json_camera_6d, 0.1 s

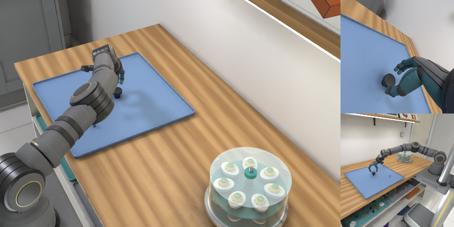R -188 -97 1626, 0 77 64, 26 -62 75, 47, tips 13 10 105, 20 69 106, 5 69 106. Base. Camera 1021, 0 -77 -64
{"arm": {"position": [-0.188, -0.097, 1.626], "rotation": [-0.966, -0.168, 0.195, 0.257, -0.615, 0.745], "gripper": 0.047, "thumb": [0.013, 0.010, 0.105], "index": [0.020, 0.069, 0.106], "middle": [0.005, 0.069, 0.106]}, "base": [0.000, 0.000, 0.000]}

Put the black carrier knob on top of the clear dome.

{"arm": {"position": [-0.188, -0.086, 1.635], "rotation": [-0.966, -0.168, 0.195, 0.257, -0.616, 0.744], "gripper": 0.047, "thumb": [0.013, 0.009, 0.105], "index": [0.020, 0.069, 0.106], "middle": [0.005, 0.069, 0.106]}, "base": [0.000, 0.000, 0.000]}
